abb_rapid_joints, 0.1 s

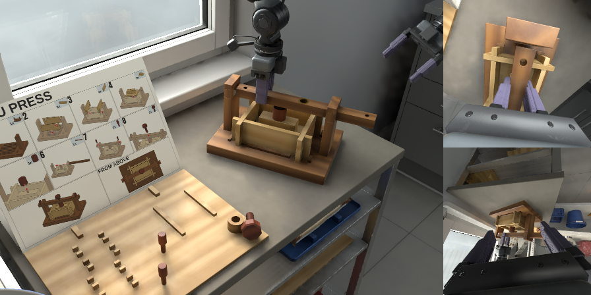R joints -14 46 -12 97 -60 3 -19, 308 -234 199, 14 74 -66, -95 -9 -29, 94. L joints 66 24 -114 85 -54 -19 8, 405 135 151, 1 0 -100, 62 -79 0, 29. Torso joints 697. Base. Camera -453 725 756, 70 -38 -60, -47 -88 2
T_ROB_R: MoveAbsJ [-14.5,46.3,-12.1,97.3,-60.0,2.8,-19.0], vmax, fine, tool0;
T_ROB_R: g_MoveTo 94.0;
T_ROB_L: MoveAbsJ [66.3,24.2,-113.6,85.2,-54.5,-19.2,7.7], vmax, fine, tool0;
T_ROB_L: g_MoveTo 29.5;
Set_torso [696.5];
Set_base [0.0,0.0,0.0];

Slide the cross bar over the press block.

T_ROB_L: MoveAbsJ [66.4,24.5,-113.5,84.9,-54.4,-18.7,7.1], vmax, fine, tool0;
T_ROB_L: g_MoveTo 0.0;
Set_base [0.0,-0.1,0.0];
